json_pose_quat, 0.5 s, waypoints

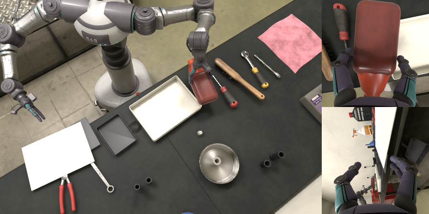R 451 -169 49, 56 82 -11, -6 -9 -99, 50, tips 0 -31 96, 8 30 97, -8 31 97. L 185 440 107, 35 23 -91, 52 -85 -1, 76, tips 0 44 96, 8 -43 97, -8 -44 97. Camera 651 369 965, -34 -7 -94, -19 98 0
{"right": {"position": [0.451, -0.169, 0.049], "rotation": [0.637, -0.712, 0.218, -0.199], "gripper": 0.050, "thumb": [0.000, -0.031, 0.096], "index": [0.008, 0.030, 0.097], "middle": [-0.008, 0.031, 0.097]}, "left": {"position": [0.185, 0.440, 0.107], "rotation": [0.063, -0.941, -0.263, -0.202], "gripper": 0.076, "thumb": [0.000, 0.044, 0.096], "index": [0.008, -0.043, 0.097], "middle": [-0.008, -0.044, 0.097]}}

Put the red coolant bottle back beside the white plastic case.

{"left": {"position": [0.202, 0.392, 0.109], "rotation": [0.011, -0.982, -0.017, -0.188], "gripper": 0.062, "thumb": [0.000, 0.000, 0.091], "index": [0.008, -0.005, 0.095], "middle": [-0.008, -0.006, 0.094]}}
